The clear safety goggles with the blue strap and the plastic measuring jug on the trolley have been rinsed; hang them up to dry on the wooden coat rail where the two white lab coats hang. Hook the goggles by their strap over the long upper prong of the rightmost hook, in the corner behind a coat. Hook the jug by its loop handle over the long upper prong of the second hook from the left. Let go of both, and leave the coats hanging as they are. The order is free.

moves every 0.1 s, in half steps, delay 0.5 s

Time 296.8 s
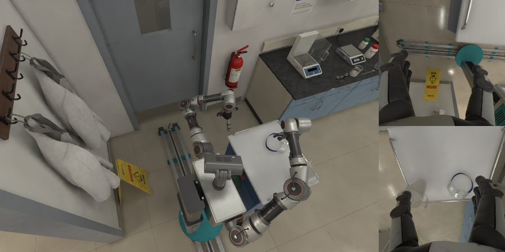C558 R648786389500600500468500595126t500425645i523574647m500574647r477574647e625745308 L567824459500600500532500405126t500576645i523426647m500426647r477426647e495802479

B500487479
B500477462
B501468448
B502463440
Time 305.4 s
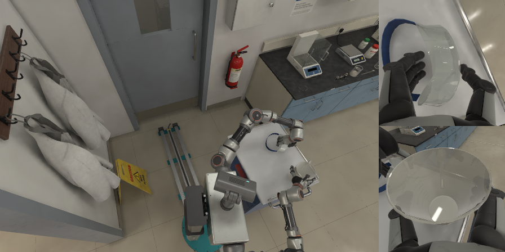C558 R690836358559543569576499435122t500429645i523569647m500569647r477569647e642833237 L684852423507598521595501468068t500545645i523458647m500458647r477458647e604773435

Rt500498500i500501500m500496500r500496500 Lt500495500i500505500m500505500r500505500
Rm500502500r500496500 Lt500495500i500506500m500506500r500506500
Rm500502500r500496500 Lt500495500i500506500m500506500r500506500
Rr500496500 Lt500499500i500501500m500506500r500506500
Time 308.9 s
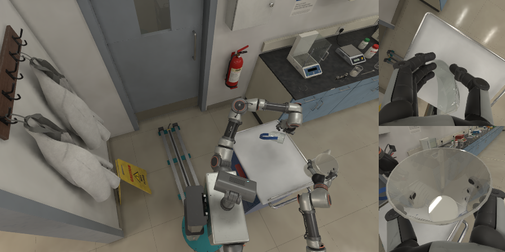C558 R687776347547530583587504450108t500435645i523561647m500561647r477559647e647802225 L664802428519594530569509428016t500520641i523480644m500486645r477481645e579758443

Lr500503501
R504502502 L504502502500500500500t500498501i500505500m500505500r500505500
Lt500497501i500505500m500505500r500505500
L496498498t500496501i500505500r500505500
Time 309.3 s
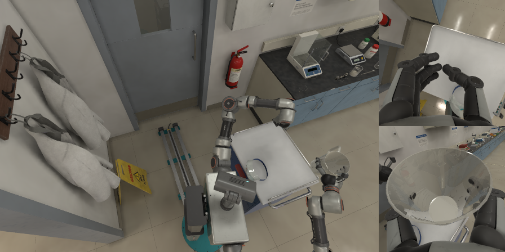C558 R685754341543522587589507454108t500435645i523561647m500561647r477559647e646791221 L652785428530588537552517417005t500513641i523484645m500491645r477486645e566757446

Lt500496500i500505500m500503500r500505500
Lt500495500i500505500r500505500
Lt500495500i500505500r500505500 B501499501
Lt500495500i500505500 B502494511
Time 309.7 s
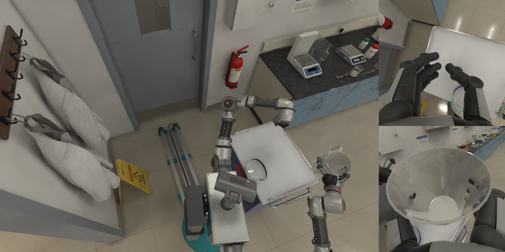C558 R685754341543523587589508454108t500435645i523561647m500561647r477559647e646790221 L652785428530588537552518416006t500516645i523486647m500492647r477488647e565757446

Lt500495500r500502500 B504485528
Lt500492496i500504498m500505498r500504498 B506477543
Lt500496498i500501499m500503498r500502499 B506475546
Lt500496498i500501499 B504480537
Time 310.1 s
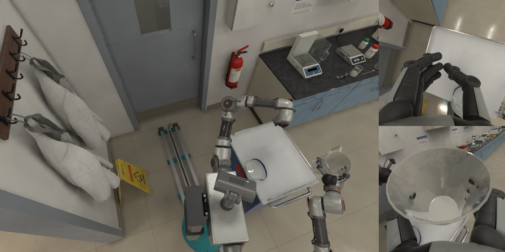C558 R685754341543522587589507454108t500435645i523561647m500561647r477559647e646790221 L651785428530588537552518416000t500512645i523492647m500495647r477493647e565757446

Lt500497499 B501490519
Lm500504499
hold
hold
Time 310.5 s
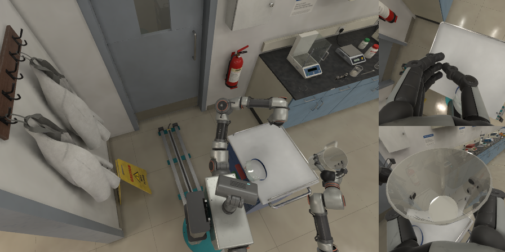C558 R682754348535523591593507463108t500435645i523561647m500561647r477559647e653790224 L641785432527588540559517421000t500508645i523497646m500494647r477497646e555757443

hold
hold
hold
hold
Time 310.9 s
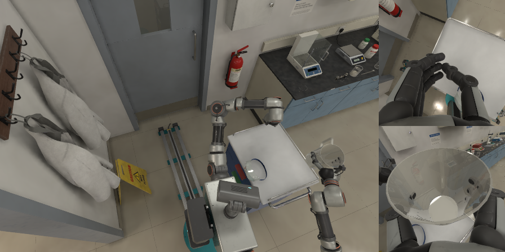C558 R680754351530522593594507468108t500435645i523561647m500561647r477559647e660790227 L635785433525588541563518425000t500508645i523497646m500494647r477498646e547757438

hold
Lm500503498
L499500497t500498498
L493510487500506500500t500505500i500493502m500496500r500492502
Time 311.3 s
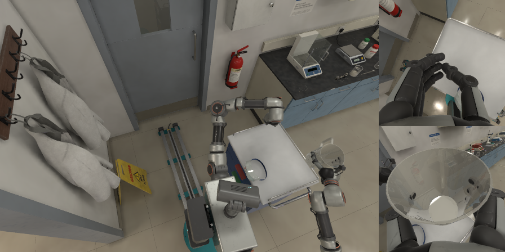C558 R681754351530522593594507468108t500435645i523561647m500561647r477559647e659790227 L635785433525588541563518425000t500508645i523497645m500494647r477498646e547757439

L484524474499514502500t500523502i500475503m500482502r500480503
L476538459498524504500t500536501i500462502m500469501r500467502
L470546447497532505500t500531500i500469500m500466499r500465499
L470546447497536505500t500524498i500480498
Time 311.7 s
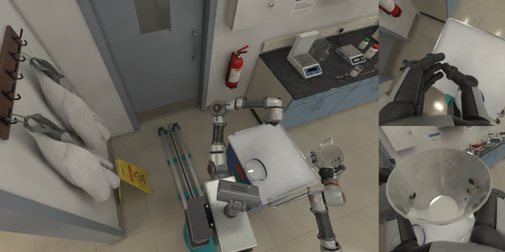C558 R681754352530522593594507468108t500435645i523561647m500561647r477559647e659790227 L635785433525588541563518425000t500508645i523497645m500494647r477498646e547757439

L472542448496536507500i500488498m500486498r500484498
L475538452496536507500t500507499i500493499
L477536457496536507500
L478534460496536507500
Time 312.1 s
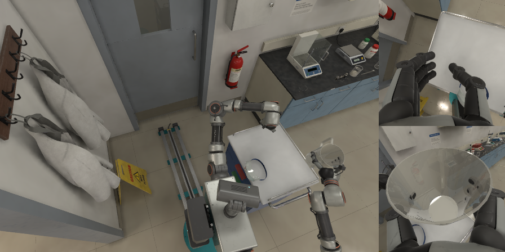C558 R681754351530522593594507468108t500435645i523561647m500561647r477559647e659790227 L631791426528588537552518417038t500530647i523471649m500474649r477476649e544760440

L478530460496536507500
L479528461496536507500
L481528462496536507500
L480528463494536508500
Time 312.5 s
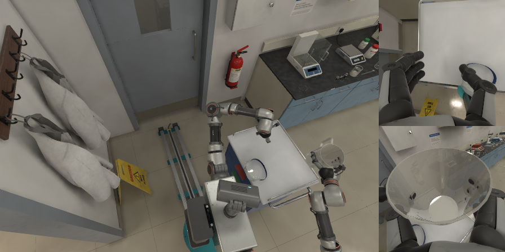C558 R681754351530522593594507468108t500435645i523561647m500561647r477559647e659790227 L626800414533590527526519405073t500546645i523456647m500455647r477455646e540768443

L482528464494536508500
L482526464496536507500
L482524464496536507500
L483524467496534507500e502520505
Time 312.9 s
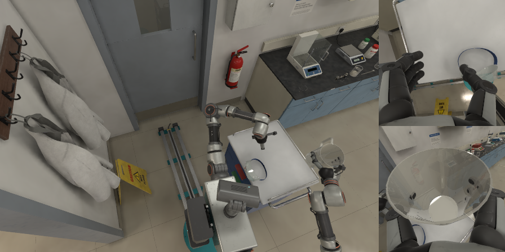C558 R681754351530522593594507468108t500435645i523561647m500561647r477559647e659790227 L621807405535592516498518402074t500547645i523455647m500455647r477455646e538773445

L485522468496534507500
L485522468496536507500
L483522467496536507500
L485522468495536506500
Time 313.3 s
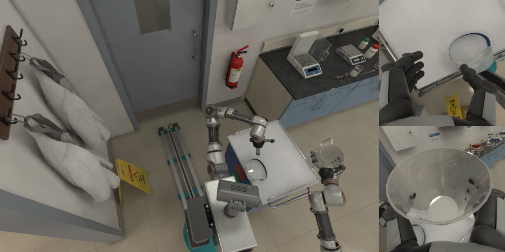C558 R681754352530523593594507468108t500435645i523561647m500561647r477559647e659790227 L617813397532595504470514405074t500547645i523455647m500455647r477454646e537778447

L485522468495536506500
Ri500490501r500484501 L484520470496536507500
L486520471496536507500
L487520469495536506500
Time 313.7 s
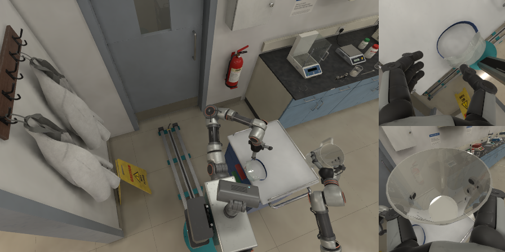C558 R681754352530523593594507468108t500435645i523561647m500561647r477559647e659790227 L614819389527596494445510417074t500547645i523455647m500455647r477454646e538780447

L487520469496536507500
L487520469496536507500
L486520471496534507500
L488516474495530506500
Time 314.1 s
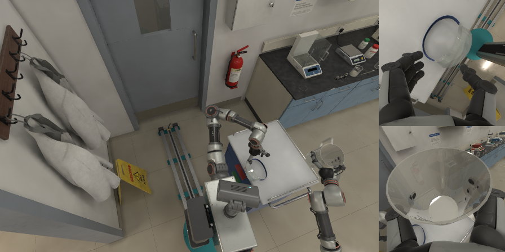C558 R681754352530523593594507468108t500435645i523561647m500561647r477558647e659790227 L610823382518597485424504435074t500547645i523455647m500455647r477454646e540780447

L491514478496526504500e521496497
L493510483498522504500e521498499
L495508488498516504500e514496498
L496504494
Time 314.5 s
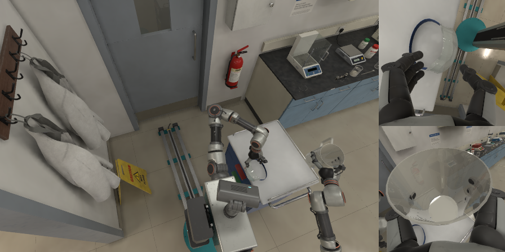C558 R681754351530522593594507468108t500435645i523561647m500560647r477558647e659790227 L607828375508597478409498458074t500547645i523455647m500455647r477454646e544778447

hold
L498500499500500500500
hold
hold
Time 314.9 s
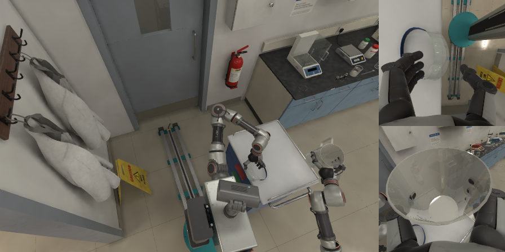C558 R681754351530522593594507467108t500435645i523561647m500560647r477558647e659790227 L605831370500597476403494476074t500547645i523455647m500455647r477454646e549776446

L501516498
L501536498
L502550501498502499500
L500556500
L500552500
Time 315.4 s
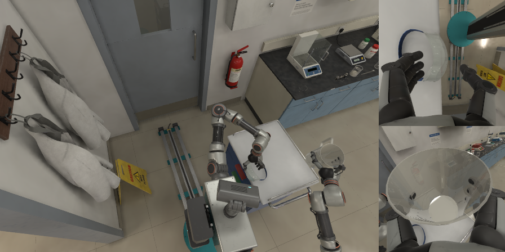C558 R681754351530522593594507468108t500435645i523561647m500560647r477558647e659790227 L605831370499597475403493478074t500547645i523455647m500455647r477454646e549775446

L500544500
L500534500
L500524500
L500514500
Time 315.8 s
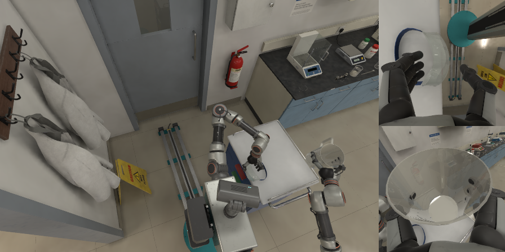C558 R681754351530522593594507468108t500435645i523561647m500560647r477558647e659790227 L605838369499597475403493479074t500547645i523455647m500455647r477454646e550777446

hold
hold
Lt500498500i500502500m500502500r500502500
Lt500495500i500505500m500505500r500505500
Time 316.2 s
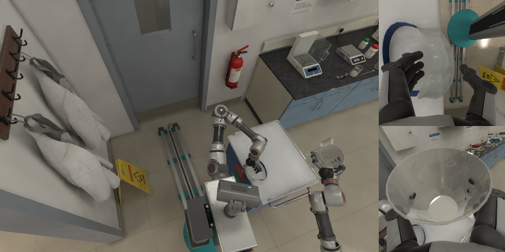C558 R681754351530522593594507468108t500435645i523561647m500560647r477558647e659790227 L605848369499597474402493479074t500547645i523455647m500455647r477454646e552780447

hold
Lt500495500i500505500m500505500r500505500
Lt500495500i500505500m500505500r500505500
Lt500495500i500505500m500505500r500505500
Lt500495500i500505500m500505500r500505500
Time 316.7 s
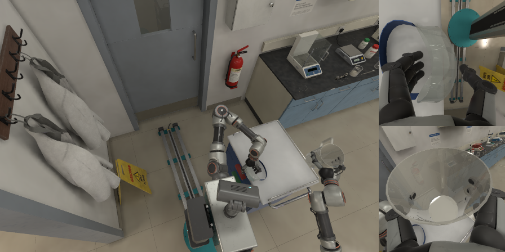C558 R681754351530522593594507468108t500435645i523561647m500560647r477558647e659790227 L605850369499597474402494479073t500546645i523455647m500455647r477455646e552780447

Lt500495500i500505500m500505500r500505500
Lt500495500i500505500m500505500r500505500
Lt500495500i500505500m500505500r500505500
Lt500495500i500505500m500505500r500505500
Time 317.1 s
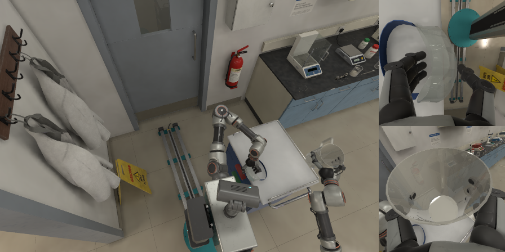C558 R681754351530522593594507468108t500435645i523561647m500560647r477558647e659790227 L605850369499597474402494479062t500541645i523461647m500461647r477461646e552780447

Lt500495500i500505500m500505500r500505500
Lt500499500i500501500m500505500r500500501
Lt500501500m500505500r500499500
Lm500505500
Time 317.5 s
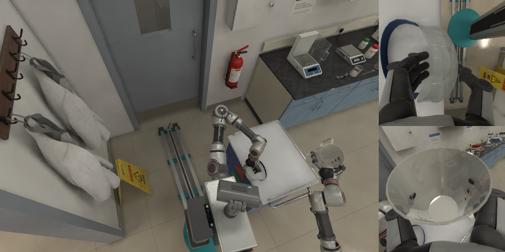C558 R681754351530522593594507468108t500435645i523561647m500560647r477558647e659790227 L605850369499597474402494479051t500536645i523466647m500467647r477466646e552780447

Lm500505500
Lm500505500
Lm500505500
Lm500505500
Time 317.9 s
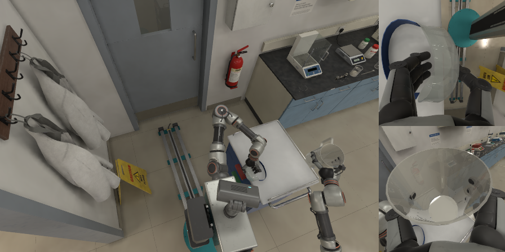C558 R681754351530522593594507468108t500435645i523561647m500560647r477558647e659790227 L605850369499597474402494479044t500534645i523469647m500472647r477468647e552780447

Lt500493498i500504499m500503499r500503499
Lt500484496i500508498m500506497r500508498
Lt500476493i500512497m500510496r500512497
Lt500478494r500511498
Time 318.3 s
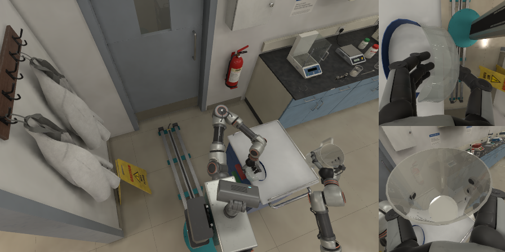C558 R681754351530522593594507468108t500435645i523561647m500560647r477558647e659790227 L605850369499597474402494479040t500535645i523469647m500478647r477468647e552780447

Li500511498m500511497r500511498
hold
hold
R497496501 L500486500
R492492503 L500468500
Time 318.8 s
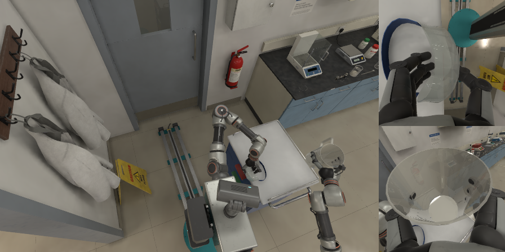C558 R681754351530522593594507468108t500435645i523561647m500560647r477558647e659790227 L605850369499597474402494479036t500532644i523471646m500479646r477469646e552780447

R487486504 L500448500
R481482506 L499430502503498499500e490486497
R476474508502498496500 L503414504507498495500
R472466511505494494500 L504404504513496488500
R469456513509492491500m500488501r500483502 L506398505518494482500
R463448515511492492500 L506400505523490480500
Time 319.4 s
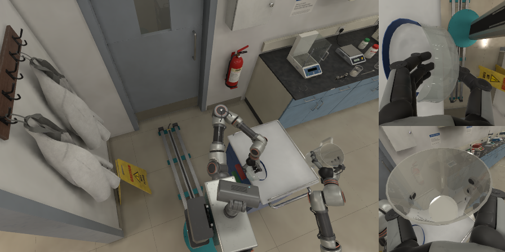C558 R680753352530522593594508468108t500435645i523561647m500560647r477558647e659789228 L605845369499597474402494479036t500532644i523471646m500479646r477469646e551779447

R461440516512494495500 L508408506524490478500
R462432519513494497500e493470523 L509416509524490478500e496444476
R462426522513494500500 L507426508526488479500
R462422522513494504500 L504432504526488479500
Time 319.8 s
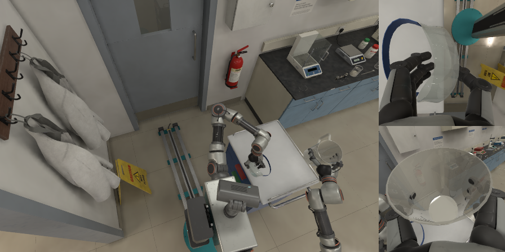C558 R674746354528519594595505470108t500435645i523561647m500560647r477558647e659787230 L606825371506598481403502476036t500532644i523471646m500479646r477469646e549773445

R463416520514496507500 L500432500526488479500
R463410520513500509500 L496430496526488479500
R462406522514500512500e477448542 L489426490528488480500
R465408521515502514500e473446540 L483424485527488482500
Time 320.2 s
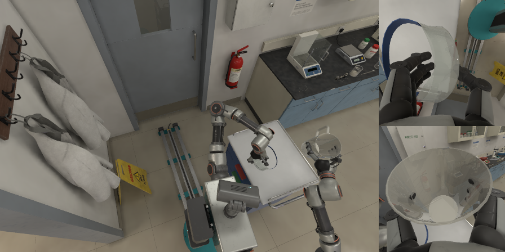C558 R666732358524510597597504476108t500435645i523560647m500560647r477558647e658782235 L608805373523597501407522471036t500532644i523471646m500479646r477469646e547760440

R471418517513502513500 L478426480521488486500
R478432513510502512500 L478434480517490488500
R486450511509504509500 L485450486513494493500
R492468507505502507500 L490466488507496495500e495482478
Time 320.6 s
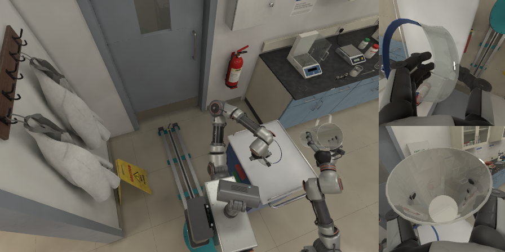C558 R658713363521502598597513479108t500435645i523560647m500560647r477558647e655773244 L608790373536590523415542469036t500532644i523471646m500479646r477469646e545746432

R497484505503500504500 L496482494504498497500
hold
L500500500
hold
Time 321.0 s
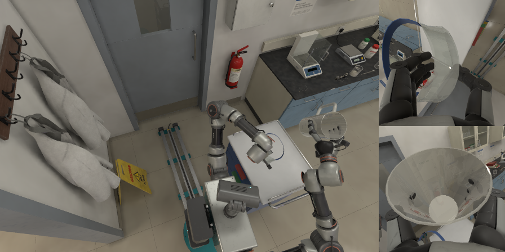C558 R651696366523496597595524479108t500435645i523560647m500560647r477558647e649763252 L604774369543581539422555470036t500532644i523471646m500479646r477469646e540733421

hold
R498492499e501490498 L500492500e500490500
R500478500e501476498 L500478500e500476500
R501462498e501462498 L500462500e500464500
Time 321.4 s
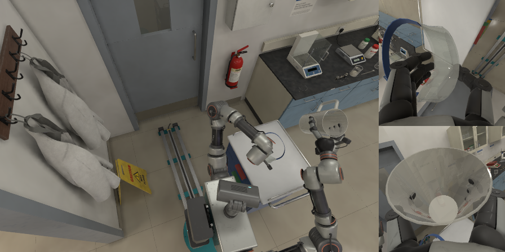C558 R651693367523495597594527479108t500435645i523560647m500560647r477558647e646760254 L603771368543580542424557470036t500532644i523471646m500479646r477469646e539731417

R499452497e497454501 L498452499e498458499
R498446499e495450502 L498446499e496456498
R500452500e496454503 L500452500e498458499
R500460500e500462500 L500460500e500460500
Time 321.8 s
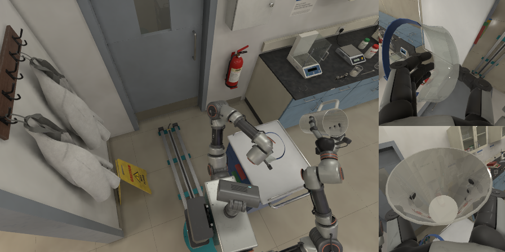C558 R651692367523495597594527479108t500435645i523560647m500560647r477558647e647759254 L603769368543580542424557470036t500532644i523471646m500479646r477469646e539730417

R500462500e500462500 L500462500e500460500
R500462500e500460500 L500460500e500460500
R500460500e500460500 L500460500e500460500
R500460500e500462500 L500462500e500460500
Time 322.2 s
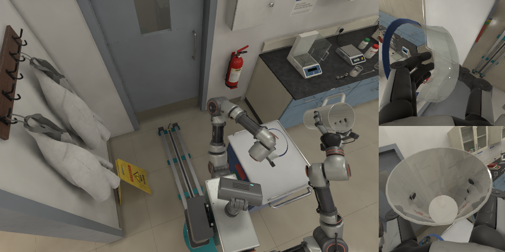C558 R651681367523495597594527479108t500435645i523560647m500560647r477558647e646750254 L603759368543580542424557470036t500532644i523471646m500479646r477469646e539721417

R500466500e503466499 L500468500e502460501
R500482500e506478496 L500480500e504470502
hold
hold
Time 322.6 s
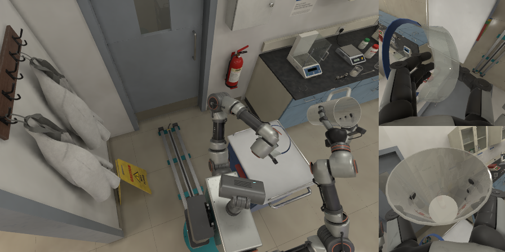C558 R651673367523495597594527479108t500435645i523560647m500560647r477558647e646741254 L603750368543580542424557470036t500532644i523471646m500479646r477469646e539712417

L500500500
hold
hold
B500500501
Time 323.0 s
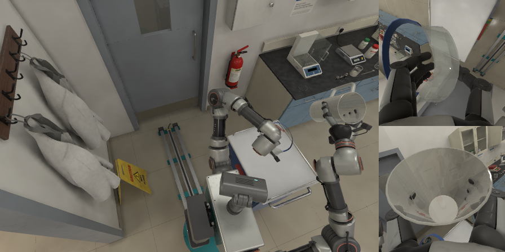C558 R651667367523495597594527479108t500435645i523560647m500560647r477558647e647733254 L603744368543580542424557470036t500532644i523471646m500479646r477469646e539704418

B500500503
B500501507
B500501512
B500502516
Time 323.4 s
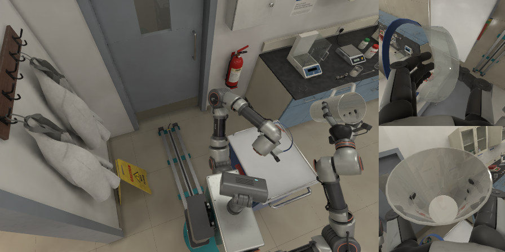C558 R651667367523495597594527479108t500435645i523560647m500560647r477558647e647734254 L603744368543580542424557470036t500532644i523471646m500479646r477469646e539704418

R497498501 B500502520
B500503523
B500504527
B499505531
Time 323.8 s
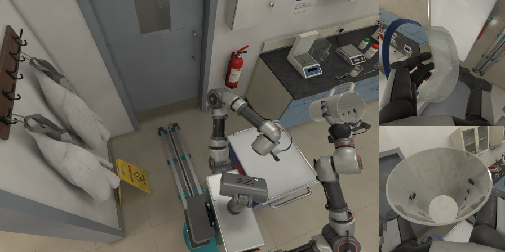C558 R650667369522495597594527480108t500435645i523560647m500560647r477558647e647734255 L602744369542580543424557469036t500532644i523471646m500479646r477469646e538704418

B500506535
B501507538
B500508541
B500510545
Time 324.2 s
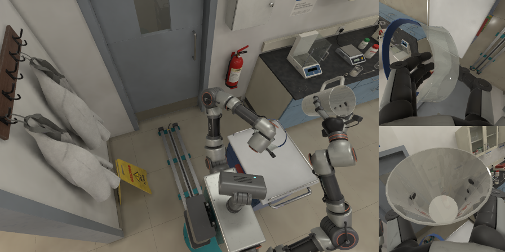C558 R644667377515495599595527486108t500435645i523560647m500560647r477558647e649733262 L596744375540580545426557464036t500532644i523471646m500479646r477469646e530704419

B501512549
B502515552
B502517555
B503519558
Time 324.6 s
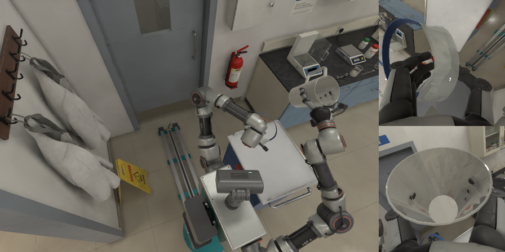C558 R633667391504495600596527497108t500435645i523560647m500560647r477558647e650733277 L586744383534580549431557456036t500532644i523471646m500479646r477469646e516704420

B506520561
B507523563
B508526566
B512528568
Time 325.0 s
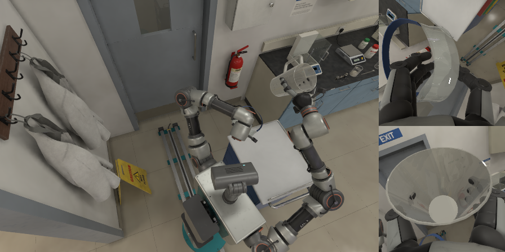C558 R615667410489495599596527512108t500435645i523560647m500560647r477558647e649733299 L569744395527580554438557446036t500532644i523471646m500479646r477469646e496704420

B514529571
B516531573
B520533575
B524535577
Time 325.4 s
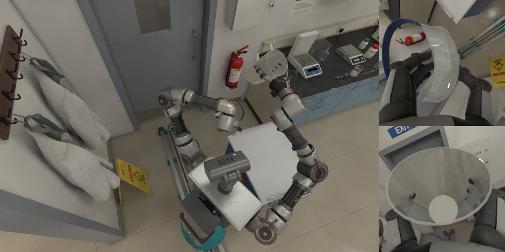C558 R589667433471495595592527530108t500435645i523560647m500560647r477558647e644733329 L547744410516580558449557435036t500532644i523471646m500479646r477469646e470704420

B527535579
B531535581
B535535582
B539534583
